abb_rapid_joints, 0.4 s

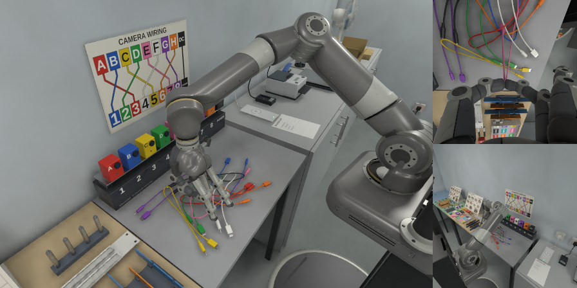R joints -2 54 68 95 -70 80 -136, 427 433 983, -10 4 -99, -96 -25 8, 0, tips 0 -12 159, 30 108 171, 0 8 162, -30 94 177. Torso joints 774. Base. Camera 1 725 1558, 59 -54 -60, -67 -75 1
MoveAbsJ [-2.4,54.2,68.4,95.1,-70.1,80.2,-136.1], vmax, fine, tool0;
g_MoveTo 0.0;
Set_thumb [0.0,-11.9,159.4];
Set_index [30.3,107.7,170.5];
Set_middle [0.0,8.2,161.5];
Set_ring [-30.3,94.1,176.7];
Set_torso [773.6];
Set_base [0.0,0.0,0.0];

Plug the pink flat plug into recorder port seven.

MoveAbsJ [0.3,51.7,70.0,95.9,-68.5,82.0,-138.4], vmax, fine, tool0;
Set_thumb [0.0,-5.6,155.4];
Set_index [30.3,107.2,171.2];
Set_middle [0.0,-1.0,156.4];
Set_ring [-30.3,94.6,176.1];
